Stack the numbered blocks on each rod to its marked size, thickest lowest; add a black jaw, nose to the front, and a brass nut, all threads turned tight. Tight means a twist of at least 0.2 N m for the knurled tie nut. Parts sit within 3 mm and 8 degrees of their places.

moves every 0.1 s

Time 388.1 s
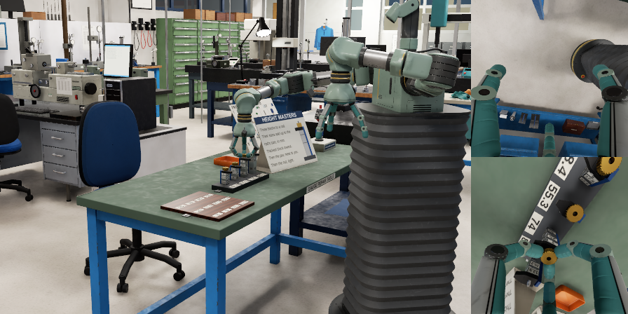C513 R510632800500600500421500562019t500481632i515508632m485508632e565558843 L577580654500600500488500599142t500582647i571459647m429459647e642532629

R502498500500579500500t500506497m509493494
R502498500500579500500
R502498500500580500500t500505497m508494494
R502498500500580500500
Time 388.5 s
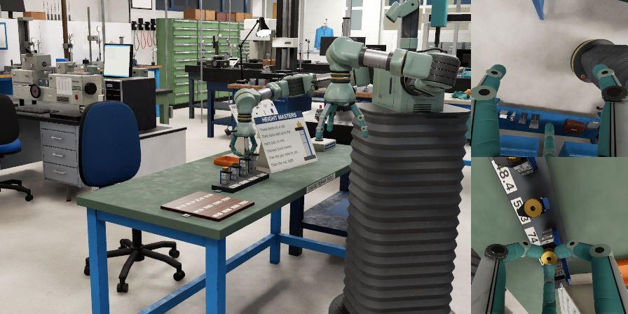C513 R510633800500600500496500600019t500481632i515508632m485508632e566562843 L577580654500600500488500599142t500582647i571459647m429459647e642532629

R501498500500580500500i492496495m507494495
R501498500501579500500
R501498500501579500500
R501498500501579501500e501513493
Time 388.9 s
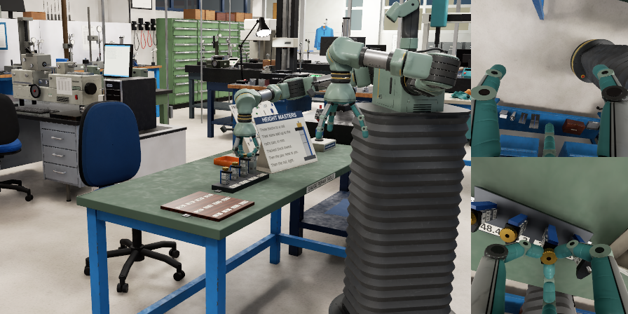C513 R510633800501600500574499567019t500481632i515508632m485508632e566565842 L577580654500600500488500599142t500582647i571459647m429459647e642532629

R500498500500580501500
R500498501500580501500t500504497m507495495
R500498501500580500500
R500498501500579500500
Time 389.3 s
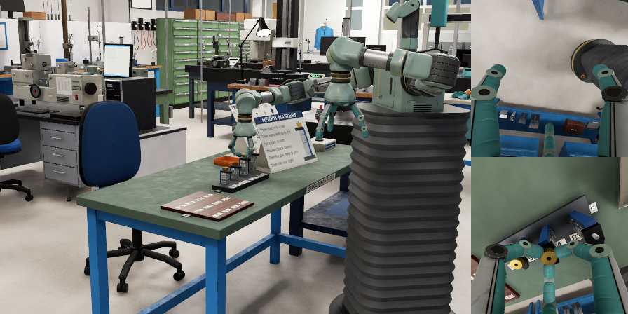C513 R510633800500600500599500486019t500481632i515508632m485508632e567569842 L577580654500600500488500599142t500582647i571459647m429459647e642532629

R500498501500579500500e502513491
R500498502500579500500
R500498502500579500500
R500498502500579500500t500505498i491496495m508494495
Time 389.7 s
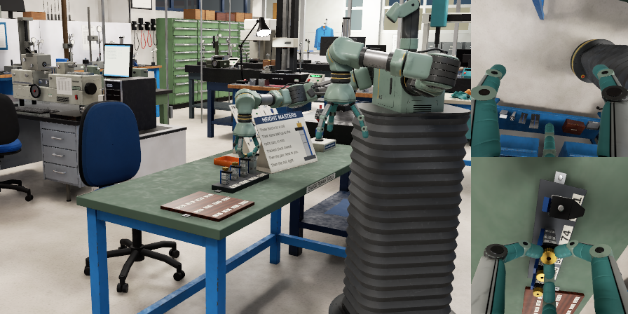C513 R510633800500600500562499421019t500481631i515508632m485508632e568573841 L577580654500600500488500599142t500582647i571459647m429459647e642532629

R501498502501578500500
R501498502501577500500e500503493
R501498502500576500500t500505497m507494495e499499496
R501498502500577500500
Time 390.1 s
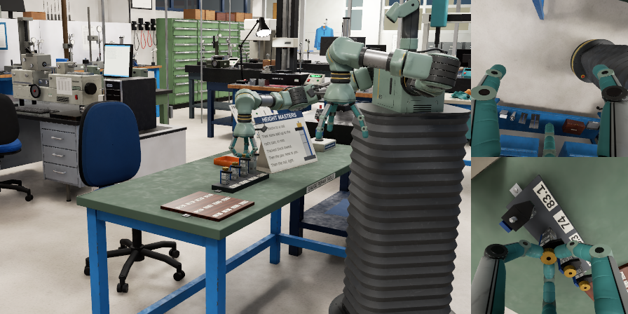C513 R510633800500600500471500404019t500481632i515508632m485508632e569575839 L577580654500600500488500599142t500582647i571459647m429459647e642532629

R502498502500576500500t500504498i493497496m506496496
R502498502500559500500t500502499i497499498m503498498
R502498502500537500500t500499500i501500500m500501500e500501496
Rt500498500i501501500m499501500
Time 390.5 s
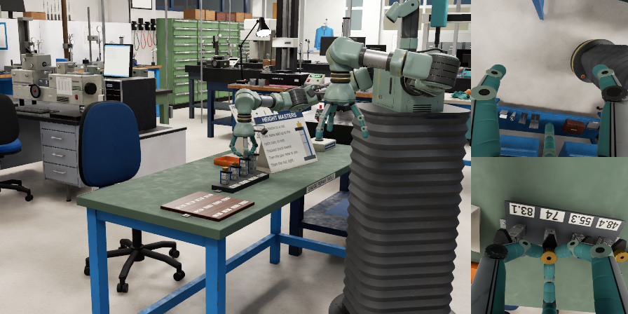C513 R510633800500600500417500445021t500481632i516509632m485509632e569577839 L577580654500600500488500599142t500582647i571459647m429459647e642532629

Rt500497500i502501500m497501500
Rt500497500i502501500
Rt500498500i502501499
R501499501m499500500
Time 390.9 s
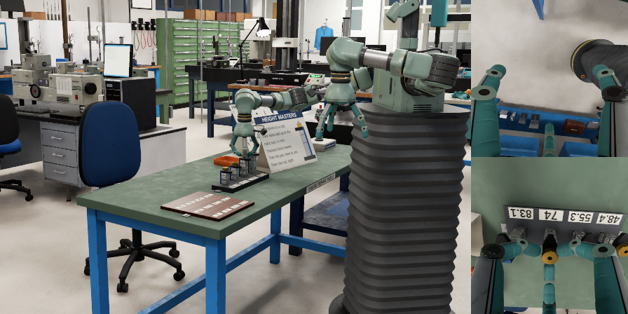C513 R510632800500600500414500450027t500477632i519510632m482510632e569576839 L577580654500600500488500599142t500582647i571459647m429459647e642532629

Ri501501500m498501500
R501499500500491501500e498495499
R501498500500469501500e494481504
R501498501500447500500i501501500m499501500e493472506
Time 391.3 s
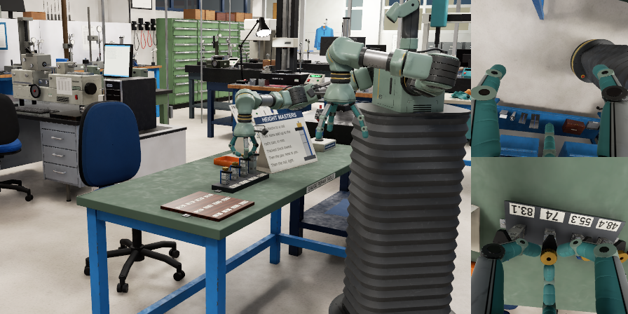C513 R510633800500600500424500435029t500477632i519511632m480511633e569575840 L577580654500600500488500599142t500582647i571459647m429459647e642532629

R501497502500432500500
R502498502500426499500
R502498502499424500500
R501498502499423500500
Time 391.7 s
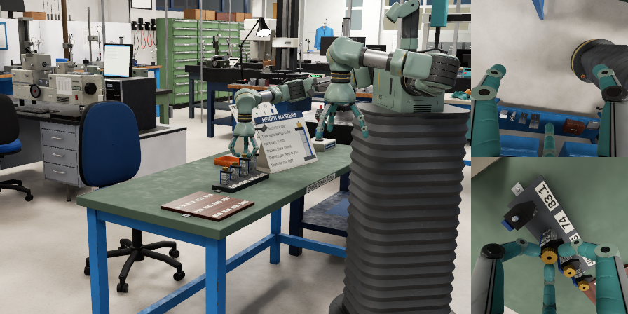C513 R510632800500600500494500400030t500477632i520511632m480511633e567567842 L577580654500600500488500599142t500582647i571459647m429459647e642532629

R501499501500423500500
R501499501500423500500
R502499501500423500500
R501498501500423500500
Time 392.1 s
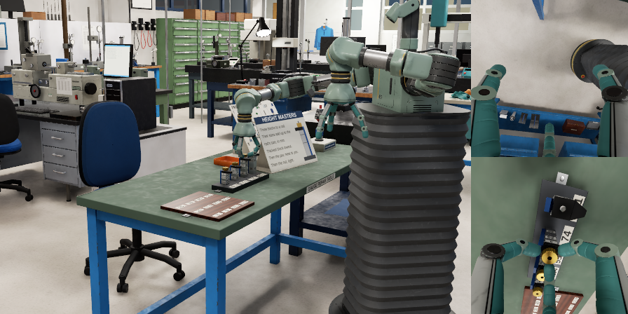C513 R510632800500600500571500430030t500477632i520511632m480511633e566563843 L577580654500600500488500599142t500582647i571459647m429459647e642532629

R502498501500423500500
R501498501500423500500
R501499501500422500500
R501499501500422500500
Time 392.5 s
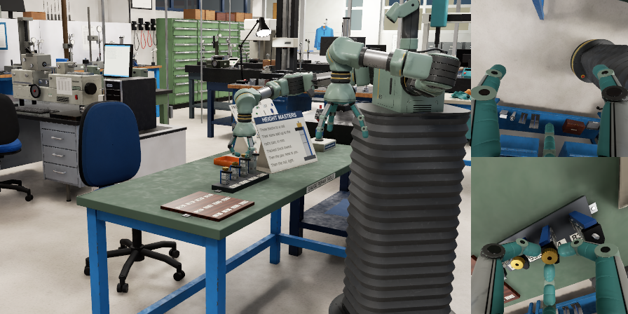C513 R510632800500600500600500507030t500477632i520511632m480511633e565560842 L577580654500600500488500599142t500582647i571459647m429459647e642532629

R501498501500422500500
R502499501500423500500
R502498501500423500500
R502499501500423500500e499497496
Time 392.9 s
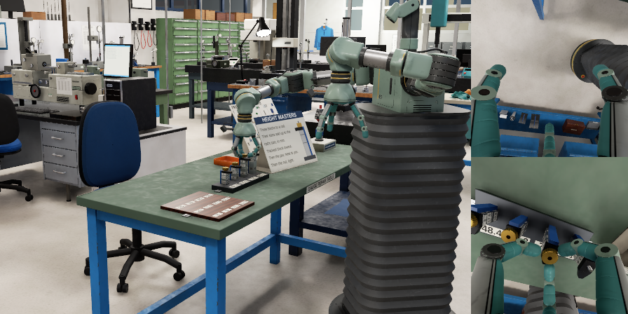C513 R510632800500600501568500573030t500477632i520511632m480511633e565557842 L577580654500600500488500599142t500582647i571459647m429459647e642532629

R502499501500423500500
R501499502500423500500
R501498502499422500500
R501498501500422500500
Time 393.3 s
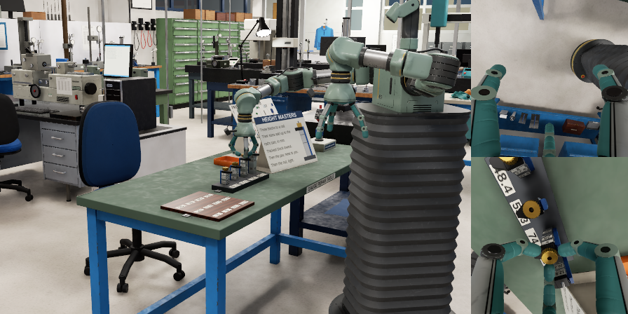C513 R510632800500600500479500598030t500477632i520511632m480511633e565555842 L577580654500600500488500599142t500582647i571459647m429459647e642532629

R501498501500422500500
R502499501500423500500
R502499501500423500500
R501499501500432500500t500505500i496498500m504498500
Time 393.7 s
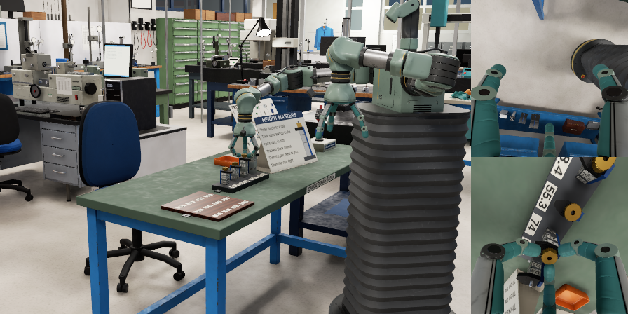C513 R510632800500600500413500549030t500477632i520511632m480511633e564553842 L577580654500600500488500599142t500582647i571459647m429459647e642532629

R501499501500455500500
R501498502500486500500m504498500
R501498502500524500500t500500499i499499499m502499499
R501499502500553500500t500502498i496498497m505497496
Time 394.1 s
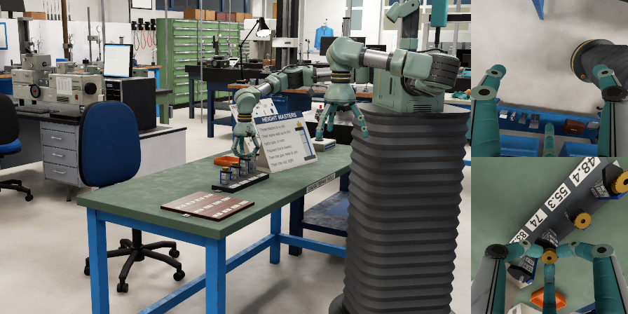C513 R510632800500600500408500539023t500480632i517509632m483510633e564552841 L577580654500600500488500599142t500582647i571459647m429459647e642532629

R502499501500570500500t500505497i493496495m508495494
R502499501500577500500t500507496i491495494m509495494
R502498501500579500500i492496495m508495495e501511498
R502498501500580500500
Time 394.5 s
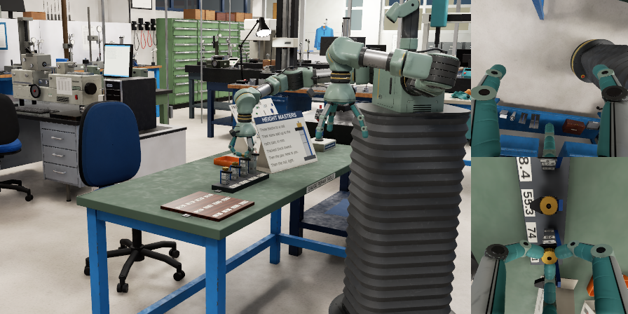C513 R510632800500600500466500594019t500482631i515509631m485509631e564554842 L577580654500600500488500599142t500582647i571459647m429459647e642532629

R501498501500580500500
R501498501500580501500
R501498501500580501500
R501498501500580501500
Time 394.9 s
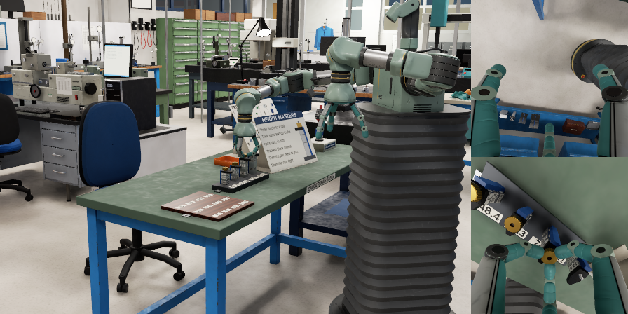C513 R510632800500600500551500586019t500482631i515509631m485509631e565557842 L577580654500600500488500599142t500582647i571459647m429459647e642532629

R501499501500580500500
R501499501500580500500
R501498501500581500500
R501498501500581500500
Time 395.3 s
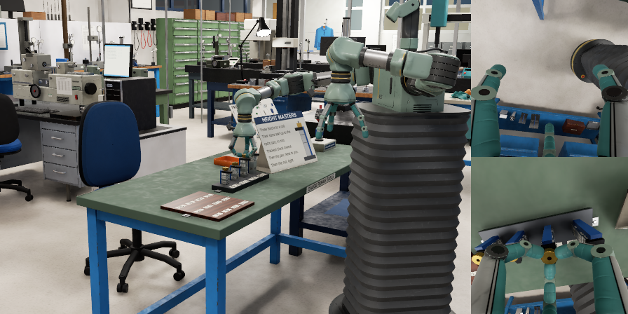C513 R510633800500600500599500515019t500482631i515509631m485509631e565559842 L577580654500600500488500599142t500582647i571459647m429459647e642532629

R501499501500580500500
R501499501500580500500
R501499501500580500500m507494495e502514496
R501499501500580500500
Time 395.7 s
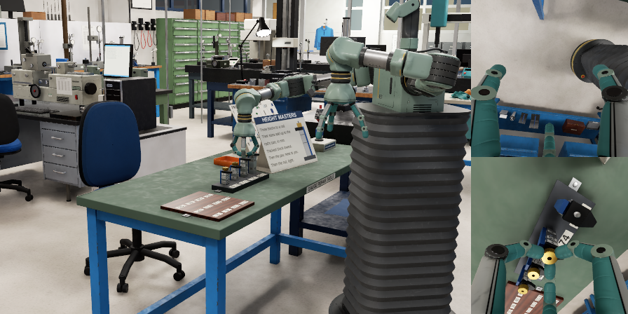C513 R510633800500600500574500433019t500482631i515509631m485509631e566562842 L577580654500600500488500599142t500582647i571459647m429459647e642532629

R501499501500580500500
R501499501500580500500
R501498501500580500500
R501498501500580500500
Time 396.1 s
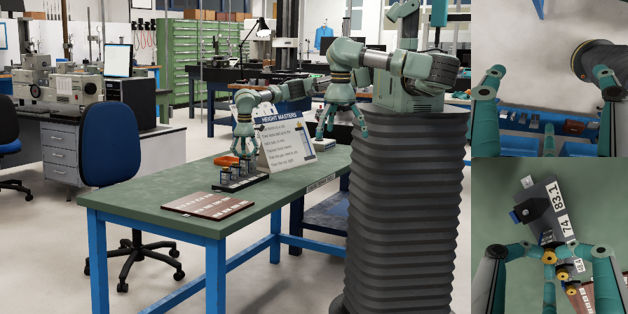C513 R510633800500600500506500400019t500482631i515509631m485509631e567566842 L577580654500600500488500599142t500582647i571459647m429459647e642532629

R501499501500580500500
R501499501500581500500
R501499501500581500500
R501499501500572500500t500503498i495497497m504496497
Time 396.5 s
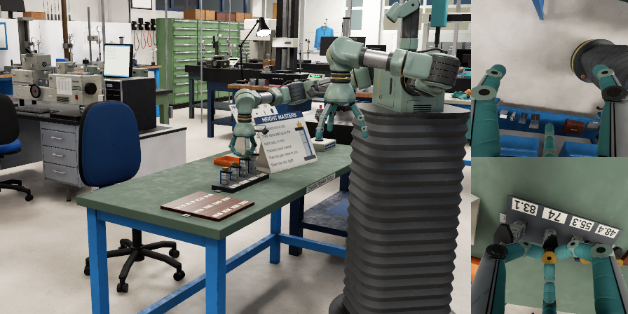C513 R510633800500600500427500432019t500482631i515509631m485509631e567570842 L577580654500600500488500599142t500582647i571459647m429459647e642532629

R502499501500549500500t500501500i499499500m501499500
R502498501500526500500t500499500i501501500m499501500
Rt500498500i502502500m498501500
Rt500498500i502502500m498501500
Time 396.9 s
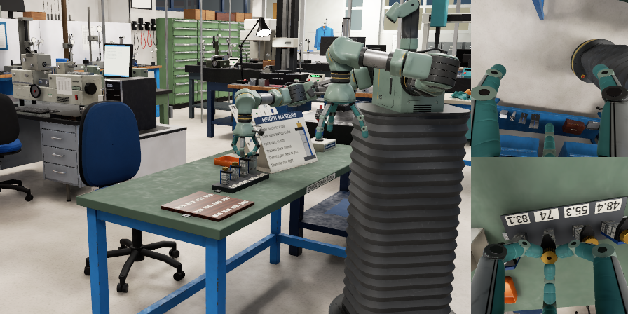C513 R510633800500600500405500469024t500480631i517510631m483510632e568571841 L577580654500600500488500599142t500582647i571459647m429459647e642532629

hold
Ri501500500
Rt500499500m499501500
R501499502500499500500i501501500m498501500
R501499502500481500500t500498501i501501501
R501499501500459500500i501501501m499501501
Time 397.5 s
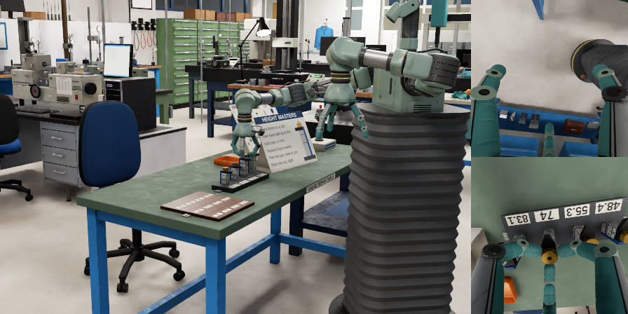C513 R510633800500600500406500465028t500478632i519511631m481511632e568571841 L577580654500600500488500599142t500582647i571459647m429459647e642532629

R501499501500439500500i501501501
R501498501500430500500m499500501
R501498501500426500500
R501498501500425500500
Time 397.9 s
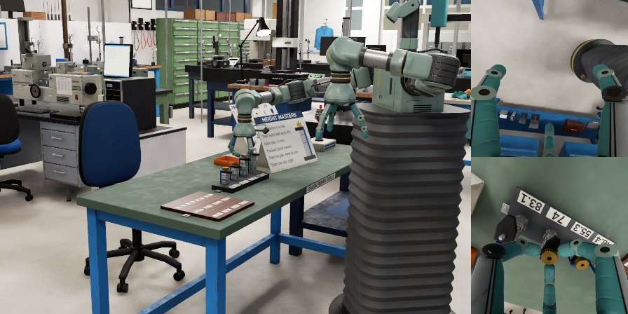C513 R510633800500600500451500413030t500477632i519512632m480511633e567568842 L577580654500600500488500599142t500582647i571459647m429459647e642532629

R502498501500424500500
R502499502499424500500e497494497
R502499501499424500500
R502499501500424500500
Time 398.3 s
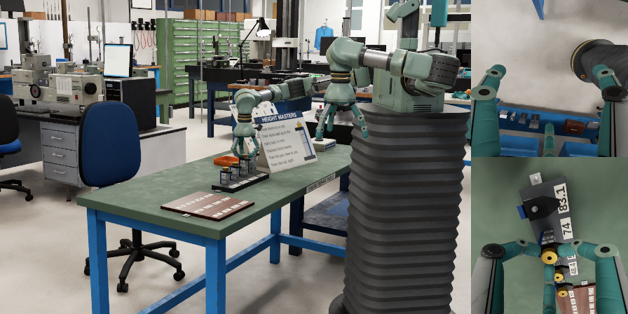C513 R510633800500600500532500405030t500477633i519512632m480511633e566565843 L577580654500600500488500599142t500582647i571459647m429459647e642532629

R501499501500424500500
R501498501500424500500
R501498501500424500500
R501498501500424500500
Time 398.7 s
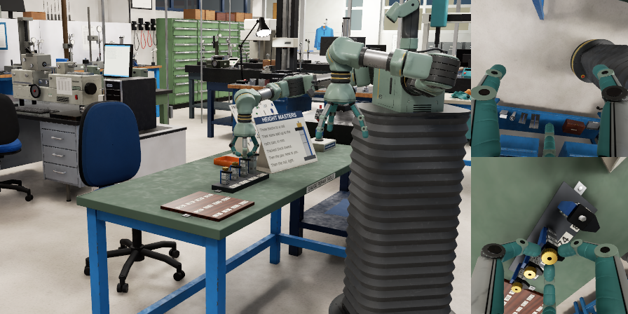C513 R510633800500600500592500460030t500477633i519512632m480511633e566561842 L577580654500600500488500599142t500582647i571459647m429459647e642532629

R501498501500424500500
R502499501500424500500
R501499501500424500500
R502499501499424500500
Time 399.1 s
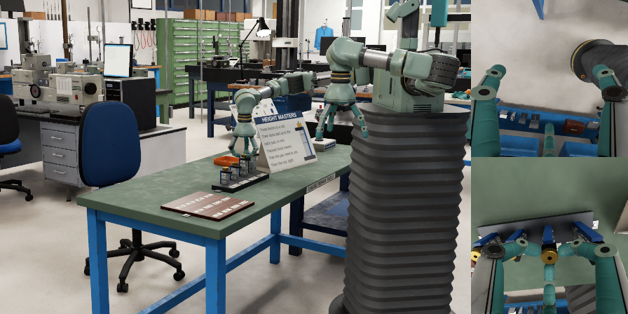C513 R510633800500600501591500542030t500477633i519512632m480511633e565558842 L577580654500600500488500599142t500582647i571459647m429459647e642532629

R502499501499424500500
R501498501499424500500
R501498502500424500500
R501498502500424500500
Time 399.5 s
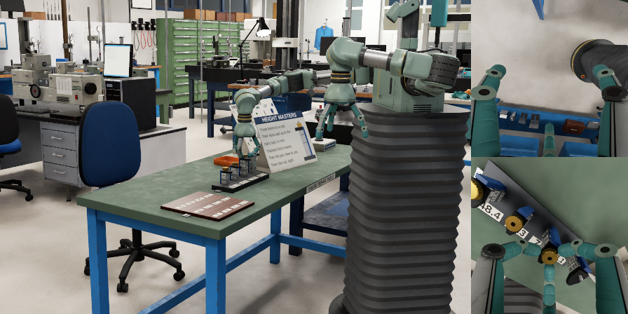C513 R510633800500600500529500596030t500477633i519512632m480511633e565556842 L577580654500600500488500599142t500582647i571459647m429459647e642532629

R501498501500424500500
R501499501500424500500
R502499501500424500500
R502499501500425500500
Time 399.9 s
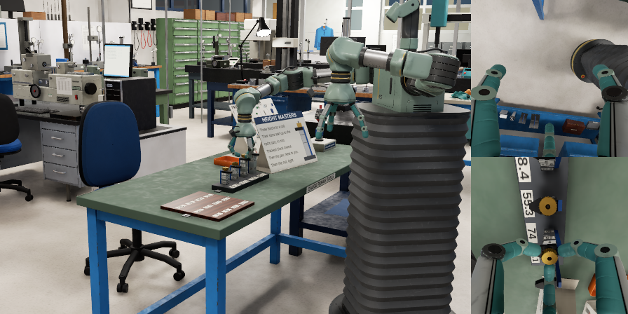C513 R510633800500600500449500586030t500477633i519512632m480511633e564553841 L577580654500600500488500599142t500582647i571459647m429459647e642532629

R502498501500424500500
R502499502500426500500t500503500i498499500m503499500
R501499501499444500500t500505500i496497500m505498500
R501499501500469500500t500505500
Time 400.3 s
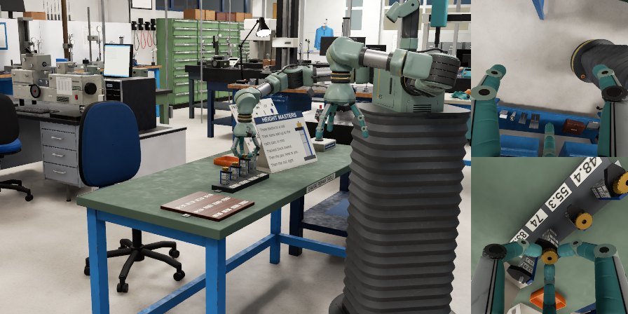C513 R510633800500600500403500524025t500479633i518511632m482510633e564552841 L577580654500600500488500599142t500582647i571459647m429459647e642532629

R501498501500507500500t500500499i500499500m501499499e501506498
R501498501500540500500t500502498i497498498m504497497
R501499501500564500500t500505496i493496495m508495494
R502499501500575500500t500507497i491495494m509494494
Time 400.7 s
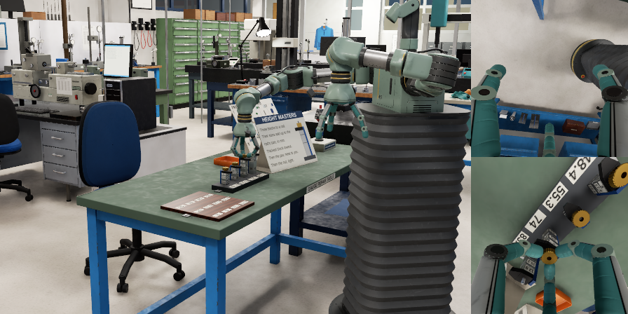C513 R510633800500600500408500538022t500481632i517509632m484510632e564553841 L577580654500600500488500599142t500582647i571459647m429459647e642532629

R502499501500579500500t500507497i491495495m510494494
R502498501500580500500
R501498501500581501500m509494494
R501498501500581501500
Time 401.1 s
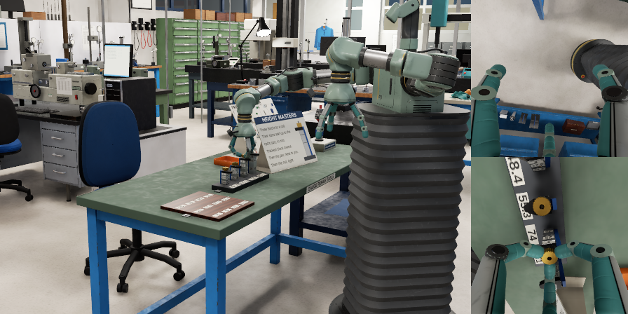C513 R510633800500600500469500595020t500482632i516508631m485509632e564555842 L577580654500600500488500599142t500582647i571459647m429459647e642532629

R501499501500581501500
R501499501500581500500
R501499501500581500500
R501499501500581500500
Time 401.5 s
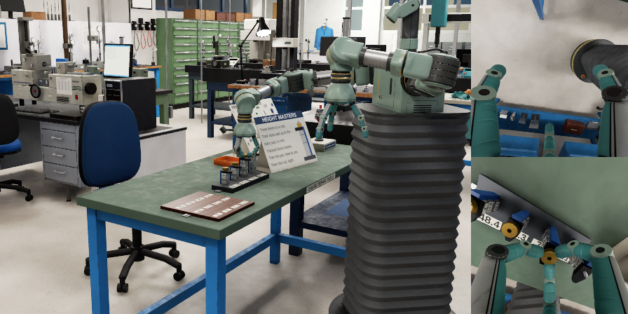C513 R510633800500600500563500577020t500482632i515509632m485509632e565557842 L577580654500600500488500599142t500582647i571459647m429459647e642532629

R501499501500581500500
R501499501500581500500t500505497i492496495m508495495e502513497
R501499501500581500500
R501499501500581500500
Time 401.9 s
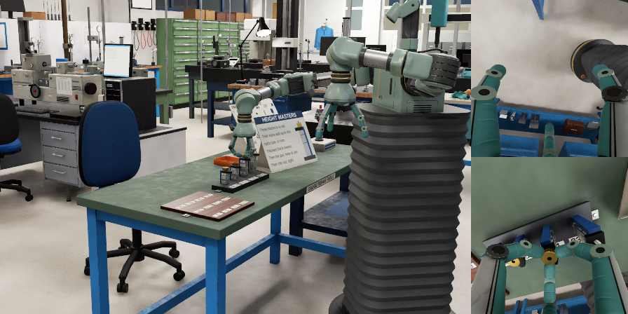C513 R510633800500600500600500499020t500482632i515509632m485509632e565560842 L577580654500600500488500599142t500582647i571459647m429459647e642532629

R501499501500581500500
R501499501500581500500
R501499501500581500500
R501499501500581500500
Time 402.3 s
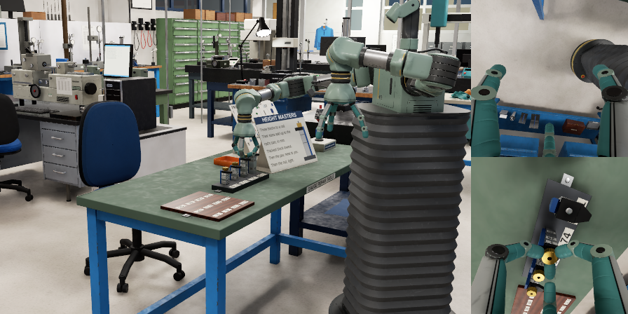C513 R510633800500600500571500429020t500482631i516509632m485509632e566563842 L577580654500600500488500599142t500582647i571459647m429459647e642532629

R501499501500581500500
R501499501500581500500
R501499501500581500500
R501499501500581500500
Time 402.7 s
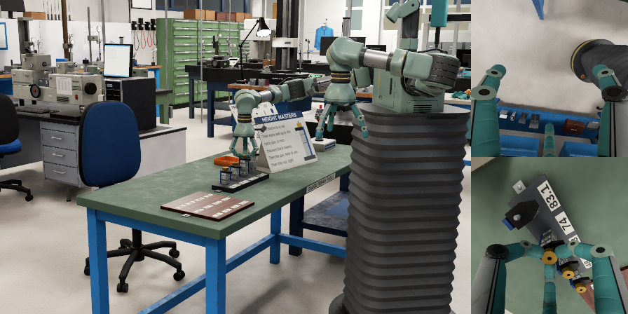C513 R510633800500600500478500402020t500482632i516509632m485509632e567567842 L577580654500600500488500599142t500582647i571459647m429459647e642532629

R501499501500581500500e503515493
R501499501500579500500t500504498i493496496m506495496
R502499501500561500500t500502499i497499498m503498498
R502499501500538500500t500499500i500501500m500501500
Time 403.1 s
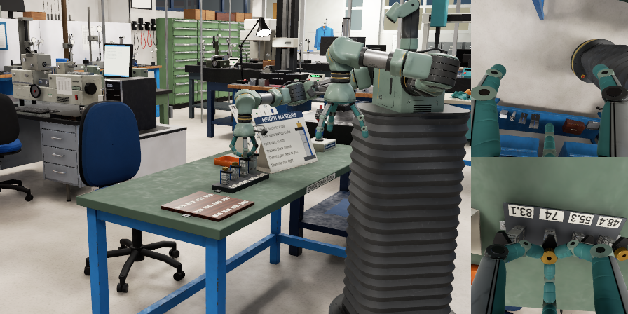C513 R510633800500600500417500445020t500482632i516508632m485509632e568571841 L577580654500600500488500599142t500582647i571459647m429459647e642532629

Rt500498500i502501500m499501500
Rt500497500i503502500m497501500
hold
Rm498501500
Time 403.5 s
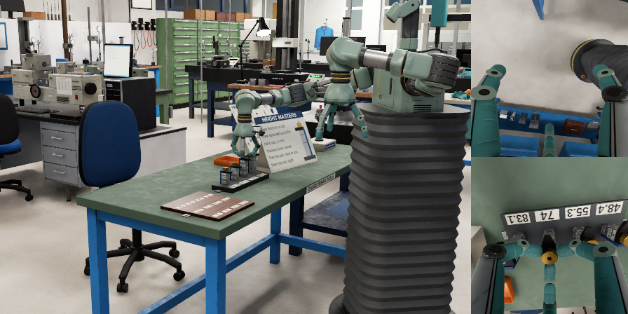C513 R510633800500600500406500466027t500478632i519510632m482511632e568572841 L577580654500600500488500599142t500582647i571459647m429459647e642532629

hold
Rt500499500m499501500
R501498501500491500500m499500500
R501498502500470500500t500499501i501501501
R501498502500449500500
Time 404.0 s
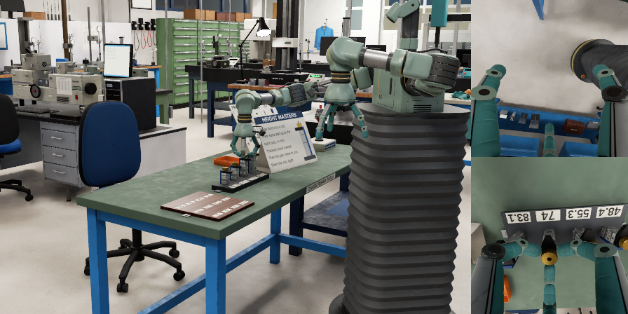C513 R510633800500600500410500456029t500477632i519511632m481511632e568571841 L577580654500600500488500599142t500582647i571459647m429459647e642532629

R501498502500434500500m499500500
R501498501500428500500
R501499501500426500500
R501498501500425500500
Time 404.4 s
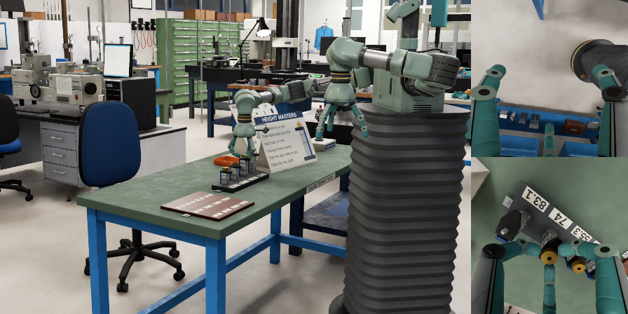C513 R510633800500600500464500407030t500477633i520511633m480511632e567567842 L577580654500600500488500599142t500582647i571459647m429459647e642532629

R501499501500425500500
R501498501500424500500
R502499501499424500500
R502498501499424500500
